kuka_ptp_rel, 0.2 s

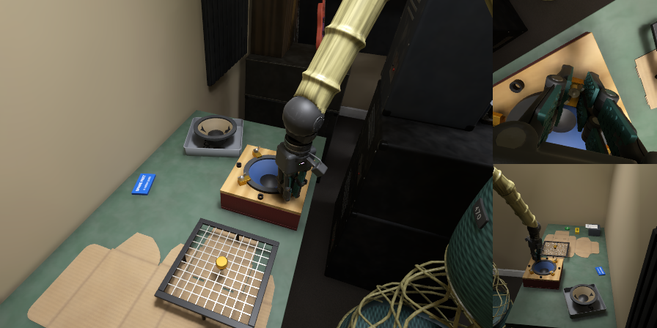R joints 141 7 29 124 -50 -32 -73, 573 -38 112, 1 -3 -100, 66 75 -1, 17. Torso joints 591. Camera 487 486 644, 28 -70 -65, -92 -39 2

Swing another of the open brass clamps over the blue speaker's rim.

PTP_REL {A1 0.02, A2 0.12, A3 -0.05, A4 0.06, A5 0.01, A6 0.00, A7 -0.09}
GRIP(28.3)
